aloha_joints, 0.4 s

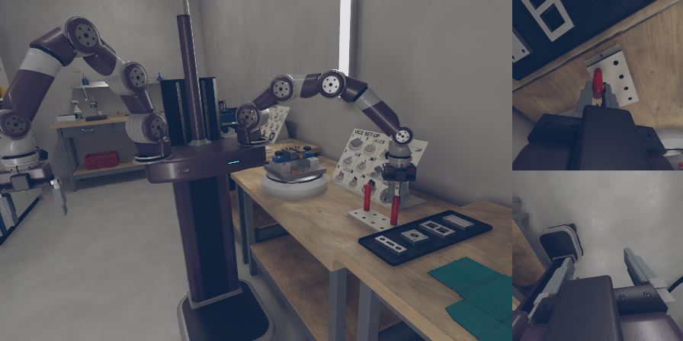R joints 54 14 24 104 0 38 -54, 270 -479 255, 0 0 -100, 0 -100 0, 94. L joints 45 55 21 59 0 45 -83, 421 552 121, 0 0 -100, -62 -79 0, 21. Torso joints 729. Base. Camera 1073 -214 537, -89 35 -30, 39 92 -6
[0.790, 0.957, 0.365, 1.023, 0.002, 0.793, -1.454, 0.22, 0.949, 0.248, 0.412, 1.818, 0.000, 0.664, -0.949, 1.00, 0.729, 0.000, 0.000, 0.000]

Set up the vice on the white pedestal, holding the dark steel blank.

[0.805, 0.772, 0.369, 1.140, 0.002, 0.854, -1.447, 0.00, 0.949, 0.248, 0.412, 1.819, 0.001, 0.664, -0.950, 1.00, 0.729, 0.000, 0.000, 0.000]
